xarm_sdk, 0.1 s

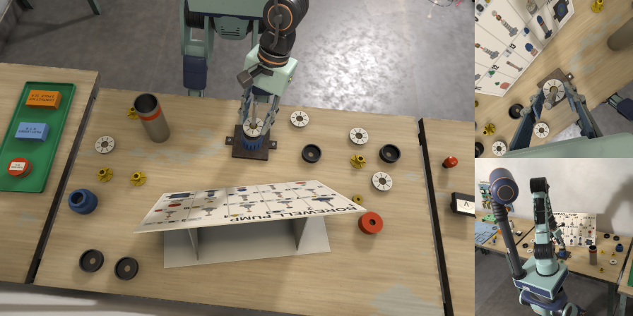R 406 105 120, 25 -12 -96, -39 -92 1, 47. Base. Camera 799 93 784, -40 -3 -92, -10 99 1
arm.set_servo_cartesian([405.5, 105.2, 120.2, 179.5, -16.2, -22.8])
arm.set_gripper_position(290)
base.move(0.0, 0.0, 0.0)

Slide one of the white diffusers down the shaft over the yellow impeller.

arm.set_servo_cartesian([404.8, 104.5, 116.2, 179.5, -16.3, -22.8])
arm.set_gripper_position(268)
base.move(-0.1, 0.1, 0.0)
